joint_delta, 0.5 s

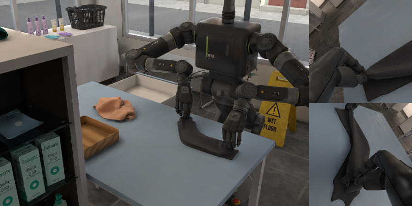R joints 67 32 -88 130 34 -76 61, 346 -3 855, 0 -1 -100, 79 61 -1, 0, tips 15 40 126, 20 53 126, 4 53 126, -13 47 122, -28 49 109. L joints 42 59 -49 119 36 -75 57, 464 272 854, 0 -1 -100, -100 -8 0, 0, tips 16 -38 126, 22 -52 126, 4 -50 125, -12 -47 122, -28 -49 109. Torso joints 279. Base. Camera 1556 760 1557, -71 -57 -41, -62 78 0

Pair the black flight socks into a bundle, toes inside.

R482490485504469494515500t502522491i500487495m500494497r500500500l500500500 L478515497509489515509500t501477492i498512496m501505497l500500500 B500500500
